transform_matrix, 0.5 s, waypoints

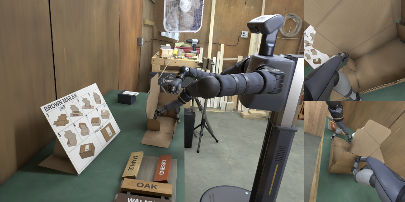R 520 -184 121, 3 24 -97, 50 84 22, 0, tips 33 78 94, 29 110 121, 5 40 64, -10 38 59, -22 37 55. L 516 108 73, 2 0 -100, -99 -13 -2, 96, tips 4 8 123, 21 -129 107, 3 -124 111, -12 -131 105, -30 -124 84. Base. Camera 417 1315 579, 16 -94 -31, -98 -19 6
right matrix: -0.865 0.501 0.027 0.520 0.492 0.837 0.240 -0.184 0.098 0.221 -0.970 0.121; gripper: 0.000; thumb: 0.033 0.078 0.094; index: 0.029 0.110 0.121; middle: 0.005 0.040 0.064; ring: -0.010 0.038 0.059; little: -0.022 0.037 0.055
left matrix: 0.127 -0.992 0.019 0.516 -0.992 -0.127 0.003 0.108 -0.001 -0.020 -1.000 0.073; gripper: 0.096; thumb: 0.004 0.008 0.123; index: 0.021 -0.129 0.107; middle: 0.003 -0.124 0.111; ring: -0.012 -0.131 0.105; little: -0.030 -0.124 0.084
base: 0.000 0.000 0.000

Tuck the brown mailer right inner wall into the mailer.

right matrix: -0.863 0.505 0.025 0.521 0.495 0.834 0.246 -0.184 0.103 0.225 -0.969 0.121; index: 0.029 0.111 0.122
left matrix: 0.127 -0.992 0.021 0.516 -0.992 -0.127 0.000 0.110 0.003 -0.020 -1.000 0.061; thumb: 0.004 0.007 0.123; middle: 0.004 -0.122 0.112; little: -0.030 -0.125 0.084
